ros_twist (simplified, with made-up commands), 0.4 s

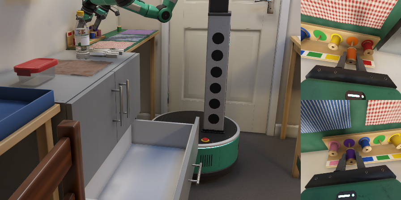R 629 11 878, 46 3 -89, -8 100 0, 29. L 640 243 877, 46 0 -89, 0 100 0, 29. Base. Camera -172 2040 1127, 21 -92 -32, -98 -22 0

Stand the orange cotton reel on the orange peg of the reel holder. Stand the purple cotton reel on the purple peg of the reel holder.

right_twist: {linear: {x: -0.001, y: -0.004, z: -0.004}, angular: {x: 0.00, y: 0.00, z: 0.00}}
right_gripper: {position: 0.024}
left_twist: {linear: {x: 0.002, y: -0.004, z: -0.004}, angular: {x: 0.00, y: 0.00, z: 0.00}}
left_gripper: {position: 0.024}
cmd_vel: {linear: {x: 0.000, y: 0.000}, angular: {z: 0.000}}
